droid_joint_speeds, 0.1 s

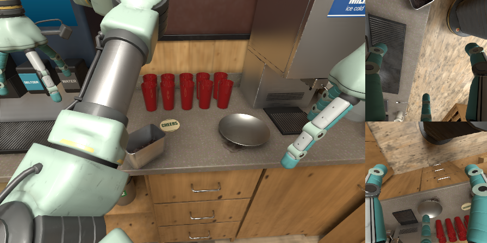R joints 125 11 -86 93 -96 121 135, 382 18 1273, 0 0 -100, 0 100 0, 142, tips 0 -82 147, 71 41 147, -71 41 147. L joints 122 19 60 99 12 126 95, 170 586 1265, -1 0 -100, -1 -100 0, 142, tips 0 82 147, 71 -41 147, -71 -41 147. Torso joints 419. Camera 90 60 1467, 59 52 -61, 66 -75 0

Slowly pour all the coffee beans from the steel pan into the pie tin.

[0.00, 0.00, 0.00, 0.00, 0.00, 0.00, 0.00, 0.00, 0.000, 0.000, 0.000, 0.000, 0.000, 0.000, 0.000, 0.000, 0.000, -0.39, -0.32, 0.23, 0.04, 0.08, 0.10, 0.00, 0.00, 0.000, 0.000, 0.000, 0.000, 0.000, 0.000, 0.000, 0.000, 0.000, 0.000]
